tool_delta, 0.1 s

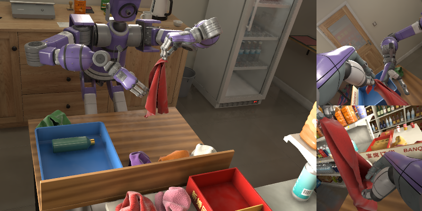R 46 690 1266, 74 58 35, 43 0 -90, 26, tips 15 26 124, 21 67 125, 4 68 125, -12 68 121. L 107 520 1255, -41 91 -11, 88 42 22, 0, tips 13 -41 125, 21 -51 126, 3 -48 126, -12 -47 121. Base. Camera 927, 8 52 85, 99 -16 0

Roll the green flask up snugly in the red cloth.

R503501512500500500501t500500499i500500500m500500500r500500500 L500500500t503482494i499511496m502505497r500499500 B500500500
